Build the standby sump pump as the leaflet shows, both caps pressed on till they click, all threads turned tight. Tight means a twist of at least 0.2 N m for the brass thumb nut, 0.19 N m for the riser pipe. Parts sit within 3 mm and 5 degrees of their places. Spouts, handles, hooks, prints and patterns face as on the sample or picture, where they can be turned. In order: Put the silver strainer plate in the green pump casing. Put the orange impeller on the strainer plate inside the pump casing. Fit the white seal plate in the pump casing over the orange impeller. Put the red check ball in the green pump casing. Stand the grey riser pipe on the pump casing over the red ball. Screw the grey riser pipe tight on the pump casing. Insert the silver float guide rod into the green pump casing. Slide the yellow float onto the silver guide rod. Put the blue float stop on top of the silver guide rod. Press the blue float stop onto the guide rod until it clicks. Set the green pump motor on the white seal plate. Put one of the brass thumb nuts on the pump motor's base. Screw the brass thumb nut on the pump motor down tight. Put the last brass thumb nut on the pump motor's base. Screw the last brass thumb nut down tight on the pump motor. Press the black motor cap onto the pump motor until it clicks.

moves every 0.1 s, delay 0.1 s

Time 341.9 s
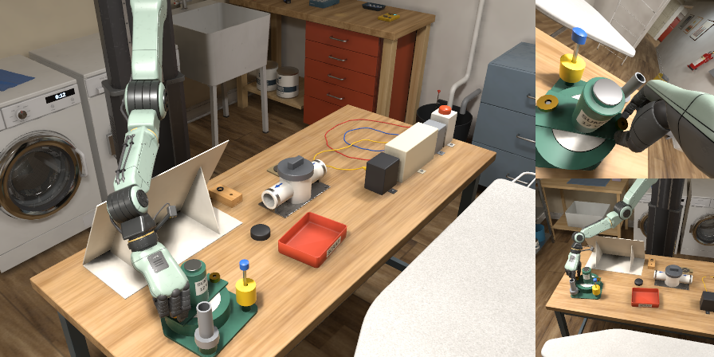C532 R449723474498600503562504421015t513532648i528580651m509553584r486550576e426640576

Rt485509500i514491500
Rt492509500i508491499
Rt500509500i500491499
Rt507510500i495490498
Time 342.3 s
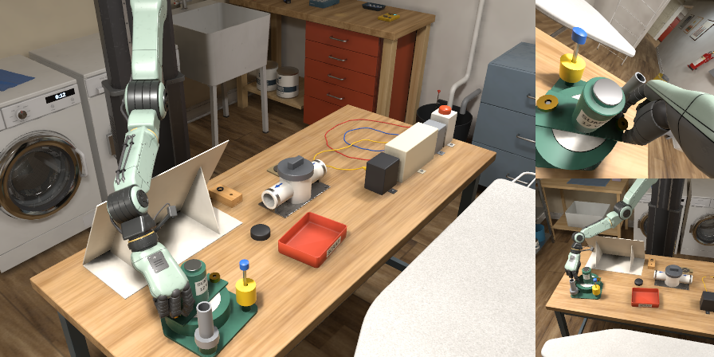C532 R449723474498600503562504421001t502542648i538570650m509553584r486550576e426640576

Rt508509499i494491498
Rt507504500i495494498
Rt507503499i495495498
Rt508503499i494495497
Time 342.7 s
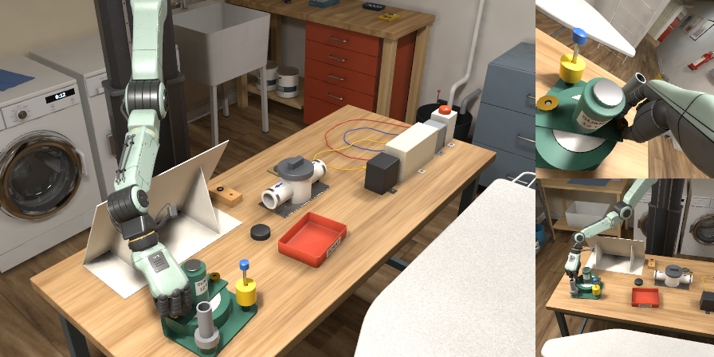C532 R449723474498600503562504421000t506543649i535570651m509553584r486550576e426640576

Rt510503499i494495498
Rt511503499i493495498
Rt512504498i493494497
Rt511506498i493493497
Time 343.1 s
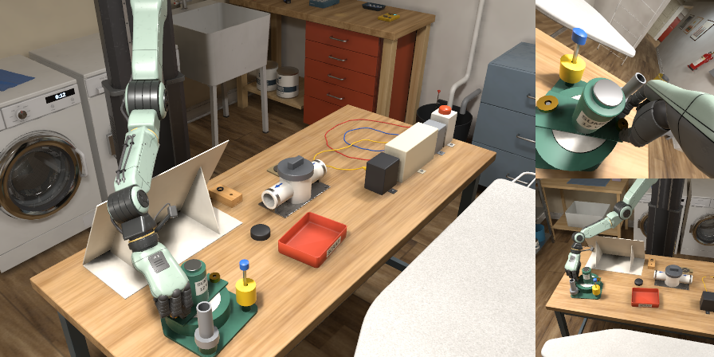C532 R449723474498600503562504421007t512538649i528575651m509553584r486550576e426640575

Rt510507497i494492497
Rt508508498
Rt503498500i498502500
Rt501495500i500504500
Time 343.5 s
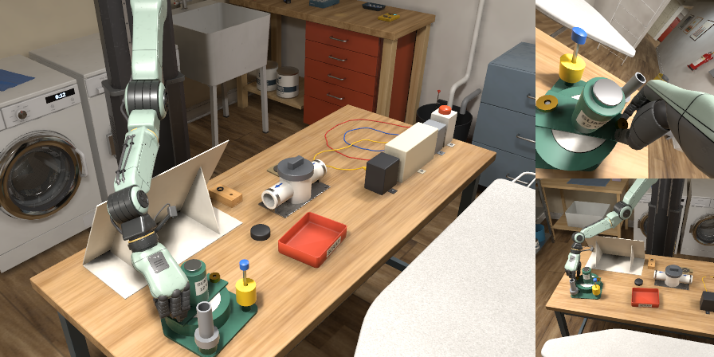C532 R449723474498600503562504421011t520535649i520578651m509553584r486550576e426640575

Rt498496500i502504500
Rt492498500i507501500
Rt486503500i513496500
Rt484508500i515492500
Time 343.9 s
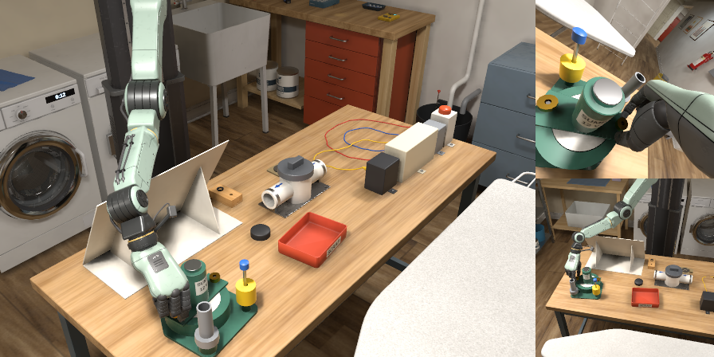C532 R449723474498600503562504421013t509533649i531578651m509553584r486550576e426640576

Rt489509500i511491500
Rt497509499i503491499
Rt505510499i497491498
Rt508510499i494490497
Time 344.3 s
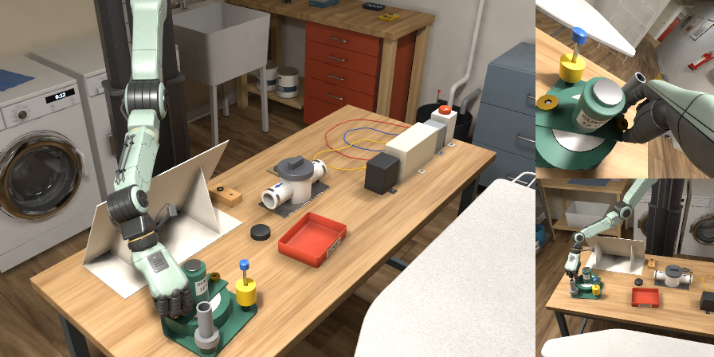C532 R449723474498600503562504421000t503543648i538570651m509553584r486550576e426640575

Rt508505500i495492498
Rt508504500i495493498
Rt508503500i494494498
Rt509503499i493494497
